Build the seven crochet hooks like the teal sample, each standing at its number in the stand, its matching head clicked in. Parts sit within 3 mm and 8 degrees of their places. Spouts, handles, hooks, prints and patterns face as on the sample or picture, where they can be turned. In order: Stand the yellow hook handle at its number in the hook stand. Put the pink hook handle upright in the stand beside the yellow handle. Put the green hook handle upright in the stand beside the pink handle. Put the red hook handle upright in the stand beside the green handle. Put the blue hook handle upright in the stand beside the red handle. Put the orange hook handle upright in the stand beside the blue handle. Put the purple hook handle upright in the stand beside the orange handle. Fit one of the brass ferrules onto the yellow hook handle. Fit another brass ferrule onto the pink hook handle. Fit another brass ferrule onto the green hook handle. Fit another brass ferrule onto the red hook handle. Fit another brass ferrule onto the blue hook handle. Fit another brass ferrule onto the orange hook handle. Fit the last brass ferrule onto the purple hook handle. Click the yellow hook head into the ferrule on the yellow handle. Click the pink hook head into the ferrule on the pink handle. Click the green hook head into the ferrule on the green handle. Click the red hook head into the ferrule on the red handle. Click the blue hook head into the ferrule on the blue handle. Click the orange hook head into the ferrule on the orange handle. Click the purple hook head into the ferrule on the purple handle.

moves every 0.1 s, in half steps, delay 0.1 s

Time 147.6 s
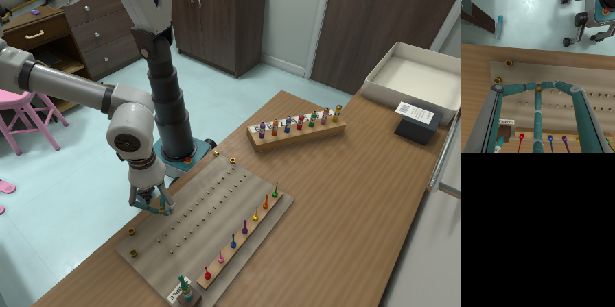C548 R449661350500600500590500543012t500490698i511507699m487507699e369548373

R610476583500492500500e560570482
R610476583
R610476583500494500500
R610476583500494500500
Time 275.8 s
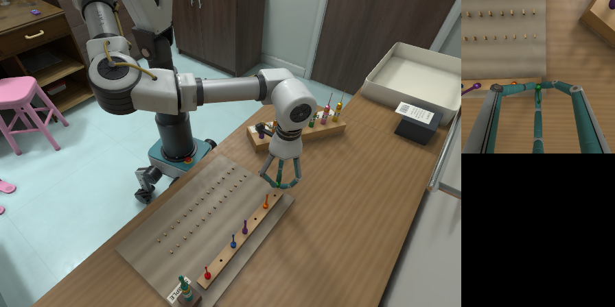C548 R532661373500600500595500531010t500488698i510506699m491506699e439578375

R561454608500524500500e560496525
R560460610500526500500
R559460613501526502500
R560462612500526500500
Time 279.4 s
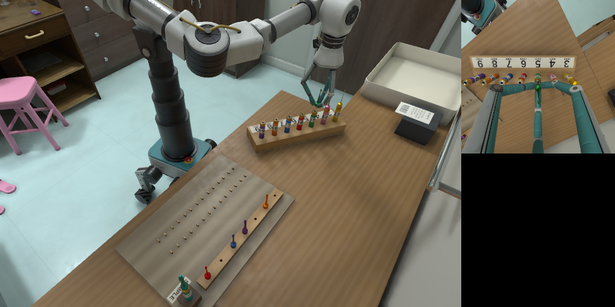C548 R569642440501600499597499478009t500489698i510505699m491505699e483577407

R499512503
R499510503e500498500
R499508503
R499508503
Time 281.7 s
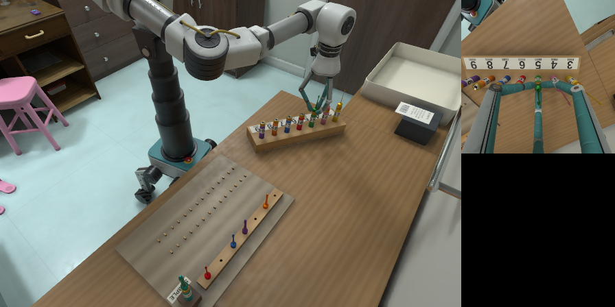C548 R569648440502600498597498478014t500486698i512507699m489507699e482579407

Ri503502500m497501500
Rt500499501m497501500
Rt500498501
R499492503
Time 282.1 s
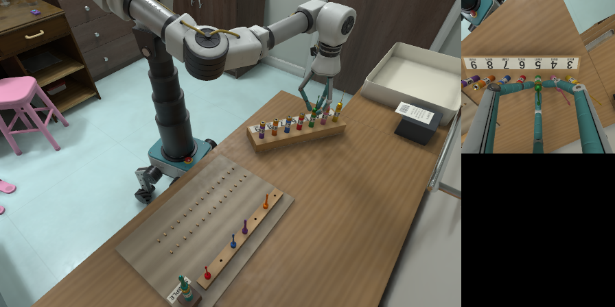C548 R569648440502600498597498478019t500484698i515508699m486508699e482579407

R499480503m499501500
R499462503t500499500
R499438503
R498414501500498500500
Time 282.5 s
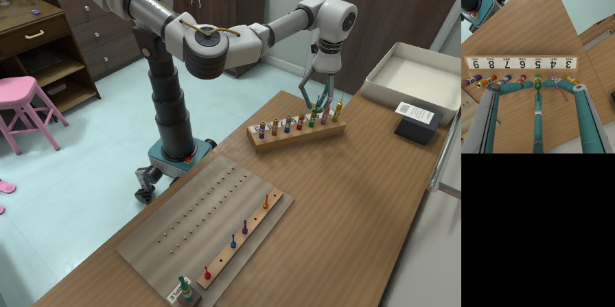C548 R569645440502600498597498478023t500482699i516509699m484509699e482578407

R498388501500494500500
R493372492498490501500e509434484
R485364482498488501500e500416472
R471374462499486503500e483408455
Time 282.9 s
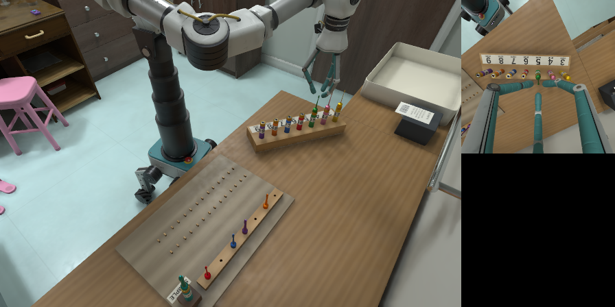C548 R568627439502600498598497481024t500482699i516509699m484510699e483571405

R454392438501486502500e462412437
R439424416501486502500e440428424
R429456398501488502500e421456418
R422488392501488502500e413482421
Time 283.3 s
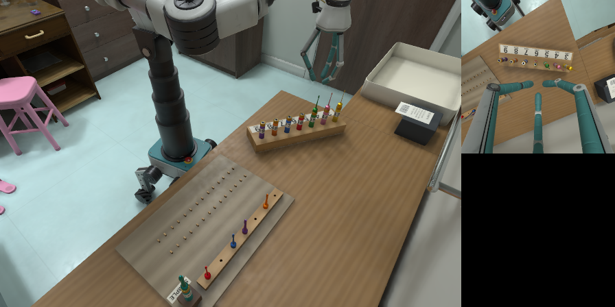C548 R561610428502600498599498489024t500482699i516509699m484510699e478556395

R421512390501488502500
R421526390501486502500
R424536392501486502500
R424538392501486502500
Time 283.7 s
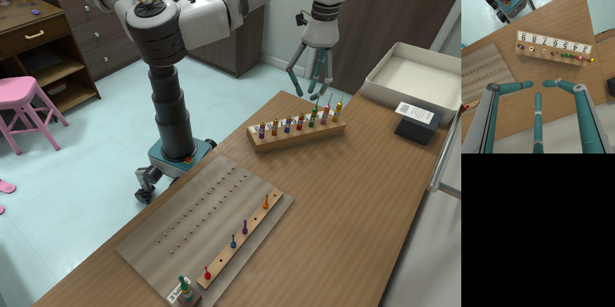C548 R549612409502600499600498496024t500482699i516509699m484510699e463555382

R422542392501486502500
R424542392500488500500
R422542392498488501500e405510462
R424542392498488501500
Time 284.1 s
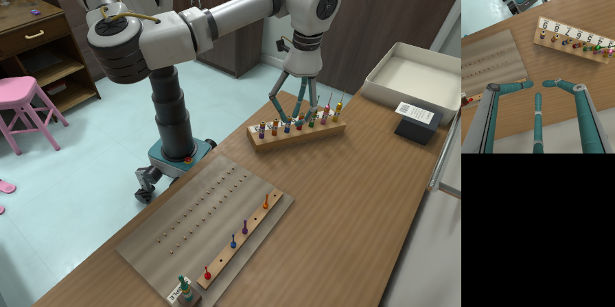C548 R536619391501600500600499504024t500482699i516509699m484510699e448559374

R422542392498486501500
R424542392501486502500
R424540392500486500500
R424540392500486500500
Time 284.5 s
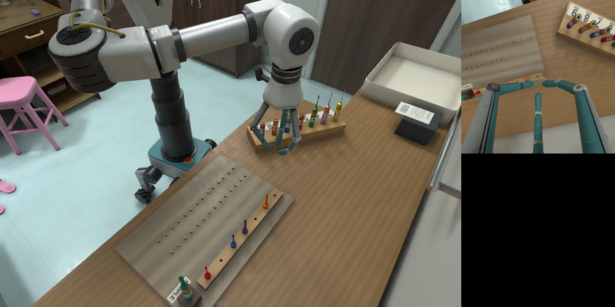C548 R525626374501600499599499511024t500482699i516509699m484510699e433560369

R424540392500486500500
R422542392499486503500
R424542392498488501500
R422542392498488501500
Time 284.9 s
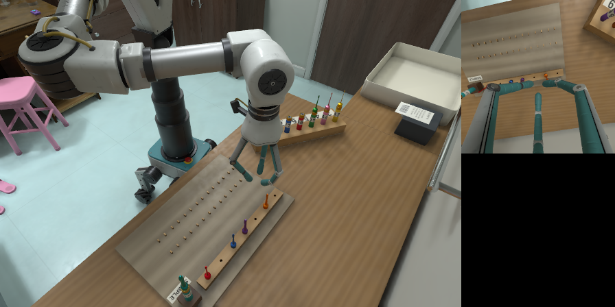C548 R512634353501600500598499520024t500482699i516509699m484510699e421561367

R424540392500488500500
R422540392500486500500
R425540394500486500500
R423540394498486501500
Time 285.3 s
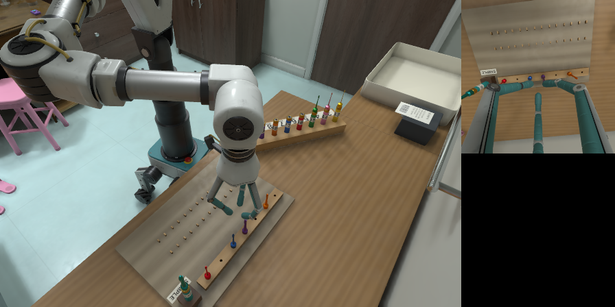C548 R501641337501600500597499526024t500482699i516509699m484510699e413562366

R426538397498488501500
R431536406498488501500
R442530419498490501500e508502499
R456522439498492501500e511502500
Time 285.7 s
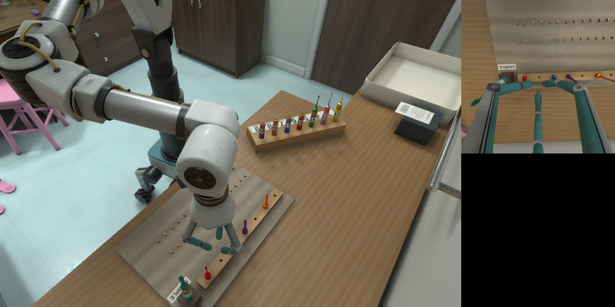C548 R488648317500600501594500534024t500482699i516509699m484510699e409564366

R470512458
R481506477
hold
R496498500
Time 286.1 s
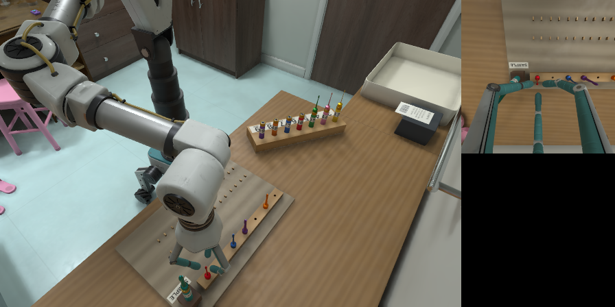C548 R483651310500600500593500537024t500482699i516509699m484510699e410563366

hold
R499496503
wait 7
R500494504
hold
hold
hold
hold
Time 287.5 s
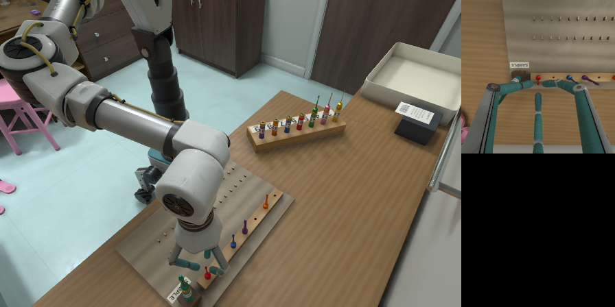C548 R483651310500600500593500536024t500482699i516509699m484510699e410563366

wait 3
R497512503
R498528505
R498552505
R498568505
R497574503
